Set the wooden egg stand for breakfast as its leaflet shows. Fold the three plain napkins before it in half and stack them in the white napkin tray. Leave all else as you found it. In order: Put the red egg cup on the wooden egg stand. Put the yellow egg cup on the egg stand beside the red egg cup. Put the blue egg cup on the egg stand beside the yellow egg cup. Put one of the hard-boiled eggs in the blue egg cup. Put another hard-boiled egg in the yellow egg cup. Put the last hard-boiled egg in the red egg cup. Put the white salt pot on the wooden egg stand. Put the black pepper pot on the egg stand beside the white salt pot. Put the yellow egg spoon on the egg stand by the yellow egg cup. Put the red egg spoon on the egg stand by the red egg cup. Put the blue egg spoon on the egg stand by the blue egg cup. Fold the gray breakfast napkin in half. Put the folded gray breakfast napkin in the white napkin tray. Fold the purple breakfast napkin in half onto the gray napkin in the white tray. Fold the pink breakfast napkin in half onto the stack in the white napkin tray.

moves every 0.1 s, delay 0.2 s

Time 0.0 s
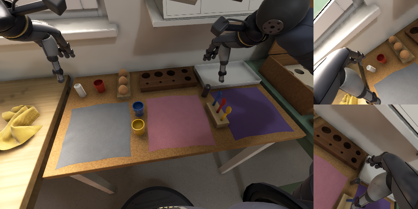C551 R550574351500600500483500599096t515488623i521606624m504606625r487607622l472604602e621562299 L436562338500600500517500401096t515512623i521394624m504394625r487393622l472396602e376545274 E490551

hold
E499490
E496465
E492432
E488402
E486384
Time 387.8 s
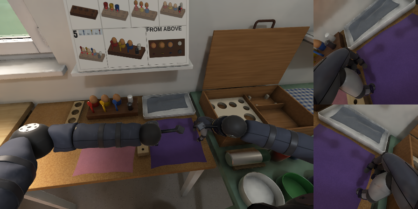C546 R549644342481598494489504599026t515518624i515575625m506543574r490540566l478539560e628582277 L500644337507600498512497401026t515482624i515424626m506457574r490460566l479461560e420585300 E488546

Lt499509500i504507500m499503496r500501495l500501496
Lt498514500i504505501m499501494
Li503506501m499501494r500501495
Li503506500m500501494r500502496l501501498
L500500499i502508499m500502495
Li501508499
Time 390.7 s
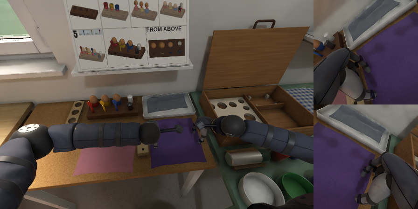C546 R549646344482598493489505599031t513504624i521560625m505541564r490538559l479538554e627584278 L499646339507600497511496401030t513496624i521440625m505460564r490463559l479462554e419585300 E488546

R502509508 L497508507499500499500
R502509507 L497508507499500499500
R501508506499500500500 L498507506499500500500
R500507504 L499506503
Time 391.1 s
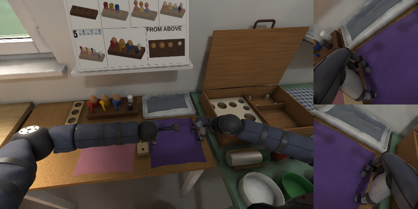C546 R550650347481598492490506599031t513504624i521560625m505541564r490538559l479538554e626587279 L498650342508600495511494401030t513496624i521440625m505460564r490463559l479462554e419587299 E488546

R500506502 L499506501
R501506500 L499506501
R500505500 L499505500e500499501
R500504500 L500504500
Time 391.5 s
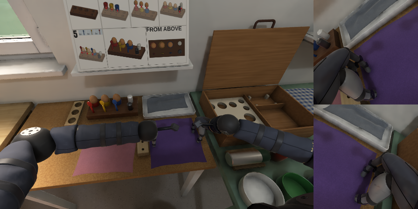C546 R550653348481598491490507599031t513504624i521560625m505541564r490538559l479538554e625588279 L497653343507600495511494401030t513496624i521441625m505460564r490463559l479462554e420588299 E488546

R500505499i500500501 L500505499
Ri500499501 L500505499
hold
Ri500502501
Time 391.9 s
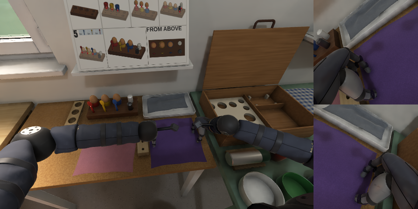C545 R550653349481598493490505599030t513504624i521557625m505541564r490538559l479538554e625589280 L498653344508600496511495401030t513496624i521442624m505460564r490463559l479462554e420587300 E488546

Ri500504501
Ri500506501
hold
Ri500506501 Lt502488500
Ri501507501 Lt503479500
Ri501507502 Lt503480500
Ri501505502
Ri501502501
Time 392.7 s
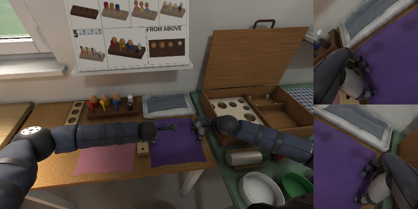C545 R550653349481598493490506599031t513504624i521559624m505541564r490538559l479538554e625589280 L498653344508600496511495401015t515481624i521442624m505460564r490463559l479462554e420587300 E488546

Ri501502501 Lt500499500
Ri500501501
Ri499500501
hold
Ri499503501
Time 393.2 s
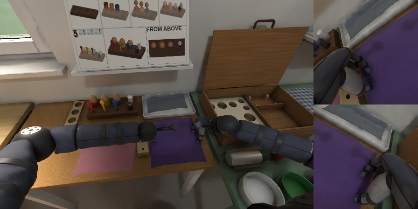C545 R550653349481598493490505599030t513504624i521558625m505541564r490538559l479538554e625589280 L498653344508600496511495401008t516474624i521442624m505460564r490463559l479462554e420587300 E488546

Ri499504501
Ri500506501
Ri501507502
Rt502510500i502508502
Rt503518500i503508502
Rt503517500i503508502
Rt502513500
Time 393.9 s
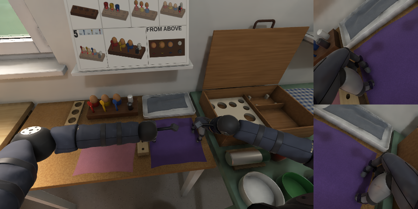C545 R550653349481598493490506599022t514513625i521559625m505541564r490538559l479538554e625589280 L497653344508600496511495401008t516474624i521442624m505460564r490463559l479462554e420587300 E488546

Ri501507502
Ri499507502
Ri498507502
Ri498506502
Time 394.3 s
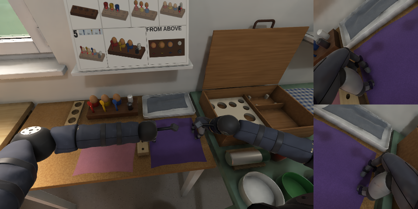C545 R550653349481598493490506599009t516525625i522559625m505541564r490538559l479538554e625588280 L497653344508600496511495401008t516474624i521442624m505460564r490463559l479462554e420587300 E488546

hold
Li500499501
Ri501507502
Ri502507501
Ri503506501
R500506500 Lt499509500
Ri502506502 Lt497522500
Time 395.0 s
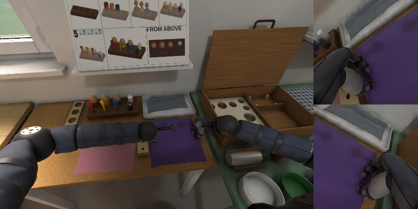C545 R550653349481598493490506599009t516526625i521559625m505541564r490538559l479538554e625589280 L498653344508600496511495401008t516474624i521442625m505460564r490463559l479462554e420587300 E488546

Ri501505502 Lt497520500
Ri499504502
hold
Ri498505502
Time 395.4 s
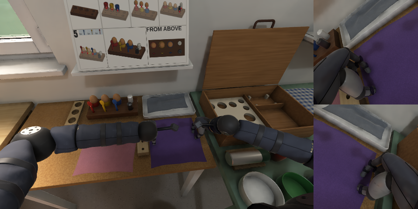C545 R550653349481598493490506599009t516526625i522558625m505541564r490538559l479538554e625589280 L497653344508600496511495401027t513493625i521442625m505460564r490463559l479462554e420587300 E488546

Ri498507502
Ri499508502
Ri500506501
Ri502505501
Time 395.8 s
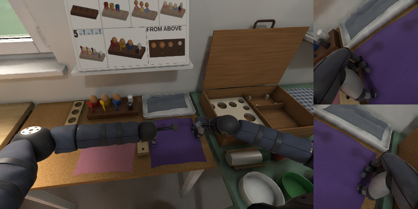C545 R550653349481598493490505599009t516526625i520559625m505541564r490538559l479538554e625589280 L498653344508600496511495401030t513496624i521442625m505460564r490463559l479462554e420587300 E488546

hold
Ri503506501
hold
Rt499491500i502507502
Rt497482500i501505502
Ri499503502
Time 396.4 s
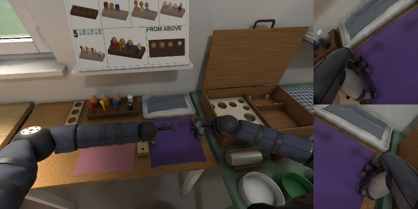C545 R550653349481598493490506599009t517526624i522559624m505541564r490538559l479538554e625589280 L497653344508600496511495401030t513496624i521442625m505460564r490463559l479462554e420587300 E488546

Rt497484499i498502501
Ri498503501
Rt499496500i498504502
hold
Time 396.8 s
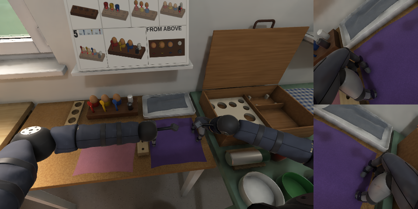C545 R550653349481598493490506599028t513506624i521558625m505541564r490538559l479538554e625589280 L498653344508600496511495401030t513496624i521442625m505460564r490463559l479462554e420587300 E488546

Ri501506502
Ri502506501
Ri502504500
Ri502504500
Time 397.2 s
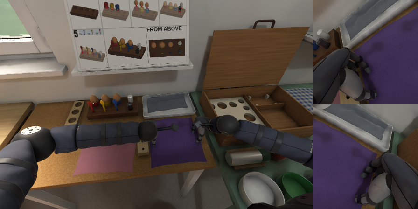C545 R550653349481598493490505599030t512504624i520558625m505541564r490538559l479538554e625589280 L498653344508600496511495401030t513496624i521442625m505460564r490463559l479462554e420587300 E488546

Ri502505501
Ri502506502
Ri501505502 L500506498
R499506498501500500500i499503502 L500507498500501500500
R499507498502500500500i498502501 L500507498501501501500
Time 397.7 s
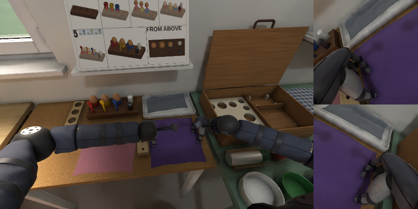C545 R550653349481598493490506599030t512504624i522558624m505541564r490538559l479538554e625589280 L497653344508600496511495401030t513496624i521442625m505460564r490463559l479462554e420587300 E488546

hold
Ri498504502 L500507498
Ri499504502
Ri500506502
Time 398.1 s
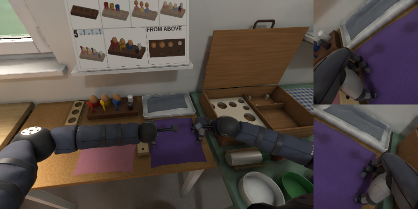C545 R550653349481598496490503599030t512504624i520558625m505541564r490538559l479538554e625589279 L498653344507600498510497401030t513496624i521442625m505460564r490463559l479462554e420587300 E488546

Ri502507502 Lt502490500
Ri502505501 Lt503482500
Ri502505501
Ri502504500
Ri502505501
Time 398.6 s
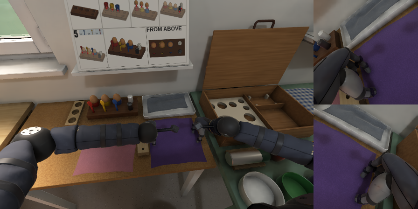C545 R550653349481598496490502599030t513504624i521558625m505541564r490538559l479538554e625589279 L498653344507600498510497401017t515484625i521442625m505460564r490463559l479462554e420587300 E488546

Ri501506502
Ri500506502
Ri498505502
hold
hold
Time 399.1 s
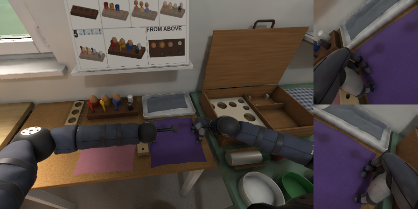C545 R550653349481598495490503599030t513504624i522558625m505541564r490538559l479538554e625589279 L498653344507600498510497401013t516479625i521442625m505460564r490463559l479462554e420587300 E488546

hold
Ri500506502
Ri501506502
Rt502509500i502507502
Rt503518500i503508502
Ri503509502
hold
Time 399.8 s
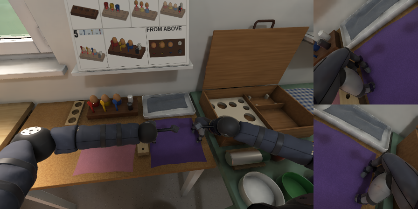C545 R550653349481598496490503599027t513507625i521558625m505541564r490538559l479538554e625589279 L498653344507600498510497401013t516479625i521442625m505460564r490463559l479462554e420587300 E488546

Rt502519498i500507502
Rt502521497i499505501
Rt502521496i498504501
Rt501507499i498503501
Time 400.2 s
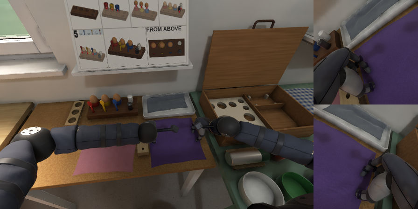C545 R550653349481598495490503599015t516521625i522560625m505541564r490538559l479538554e625589279 L497653344507600498510497401013t516478624i521442625m505460564r490463559l479462554e420588300 E488546

Rt499495501i498502501
Rt499491502i500501501
Rt499492502i501501501
Ri502502501
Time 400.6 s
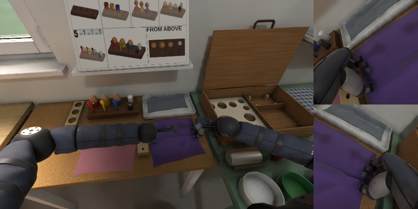C545 R550653349481598495490503599006t516529623i520559625m505541564r490538559l479538554e625589279 L498653344507600498510497401012t516478624i521442625m505460564r490463559l479462554e420587300 E488546

Rt499494501i502504502
Rt498490501i503506502 Lt498508500
Rt497488500i502508502 Lt497518500
Rt496487500i501507501
Ri500507501
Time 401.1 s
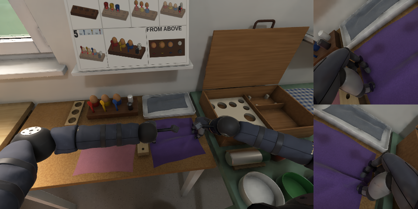C545 R550653349481598495490503599010t517524624i522557625m505541564r490538559l479538554e625589279 L498653344507600498510497401016t515482625i521442625m505460564r490463559l479462554e420587300 E488546

Rt497495500i498508501
hold
hold
Rt500504501i501499501
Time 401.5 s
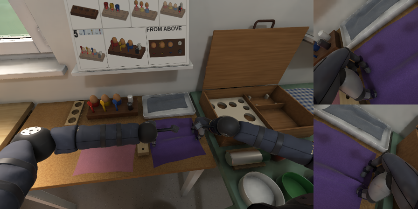C545 R550653349481598495490503599015t514519624i521559624m505541564r490538559l479538554e625589279 L498653344507600498510497401030t513496624i521442625m505460564r490463559l479462554e420587300 E488546

Rt501506501i501496500
Rt501505502i501496500
Rt500507501i501497500
Rt501507500i500502501
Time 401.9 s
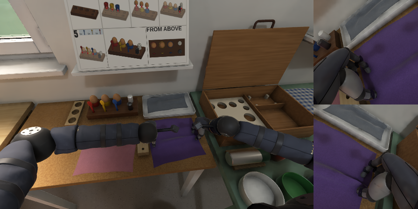C545 R550653349481598495490504599012t515521625i521556625m505541564r490538559l479538554e625589279 L498653344507600498510497401030t513496624i521442625m505460564r490463559l479462554e420588300 E488546

Rt501506499i500503501
Rt501503499
Rt501501498i500502500 L500508499500500500500
Rt501499498i500503500
Rt501498498i499505500 L500507498500500501500
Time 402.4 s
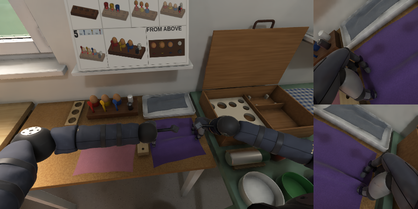C545 R550653349481598494490504599011t514523625i521557625m505541564r490538559l479538554e625589280 L498653344507600498510498401030t513496624i521442625m505460564r490463559l479462554e420588300 E488546

Rt501500499i498506501 L500507498499500501500
Rt502502500i499508502
Rt503507501i499507502
Ri500506502 Lt502490500
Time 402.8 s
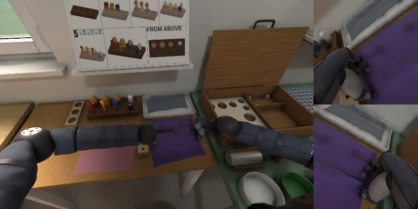C545 R550653349481598495490503599013t514521623i520557624m505541564r490538559l479538554e625589279 L498653344507600500510499401030t513496624i521442625m505460564r490463559l479462554e420588299 E488546

Lt503478500
Rt502500501i502499501
Ri502497500
hold
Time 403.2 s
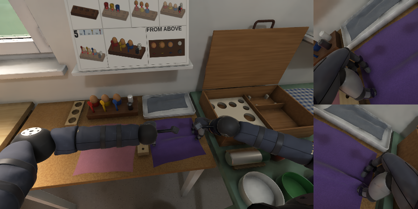C545 R550653349481598494490504599012t515523624i520559625m505541564r490538559l479538554e625589280 L498653344507600500510499401023t514488625i521441625m505460564r490463559l479462554e420588300 E488546

Rt501499501i500500501
Ri499502501
Rt501498500
Ri499504500
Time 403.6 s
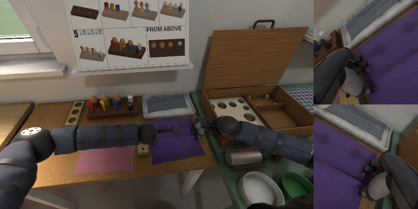C545 R550653349481598494490504599012t515522625i521557625m505541564r490538559l479538554e625589280 L498652344507600499510498401018t514483625i521440626m505460564r490463559l479462554e420588300 E488546

Rt501497500i498504500
hold
Ri500504501
Rt502499501i501502501
Rt502500501
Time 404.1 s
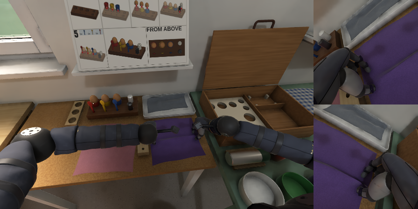C545 R550653349481598494490504599013t516522625i521558625m505541564r490538559l479538554e625589280 L498652344507600499510498401018t514483625i521440626m505460564r490463559l479462554e420588300 E488546

R500506500 L500507501
R500505500 L500505501
Rt502498500
Ri500501500
Rt501497500
Rt501497500
Lt501489499
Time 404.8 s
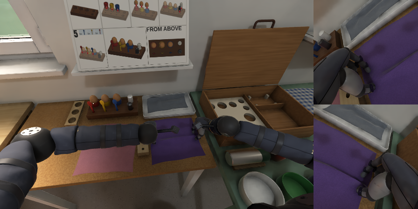C545 R550653349481598494490504599013t516521625i521558625m505541564r490538559l479538554e625589279 L498652344507600499510498401016t515481625i521440625m505460564r490463559l479462554e420588299 E488546

Lt502485499
hold
hold
Rt501498501
hold
Rt501499501
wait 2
Rt501498500
Rt501497500
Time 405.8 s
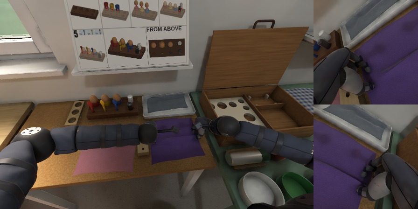C545 R550653349481598494490504599013t516521625i521559625m505541564r490538559l479538554e625589279 L498652343507600498510498401013t515477626i521440626m505460564r490463559l479462554e420588300 E488546

hold
Rt501496500
Rt501506500
Rt502514500
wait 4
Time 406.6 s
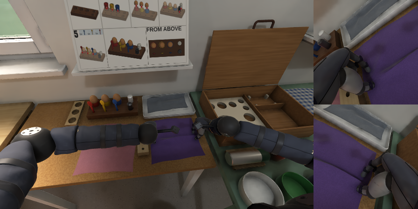C545 R550653349481598494490504599010t516525626i521559625m505541564r490538559l479538554e625588280 L498652344507600498510498401012t515476626i521439626m505460564r490463559l479462554e420588300 E488546

hold
hold
hold
hold
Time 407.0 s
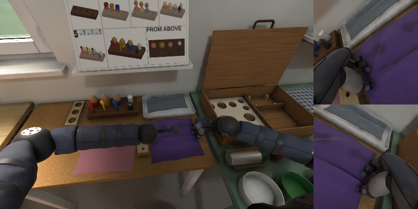C545 R550653349481598494490504599009t516525626i521559625m505541564r490538559l479538554e625588280 L498652344507600498510498401011t515476626i521440626m505460564r490463559l479462554e420588300 E488546

R499505503 L499505502
hold
L499504502
R500504502 L499503502
R500503502
L499502501
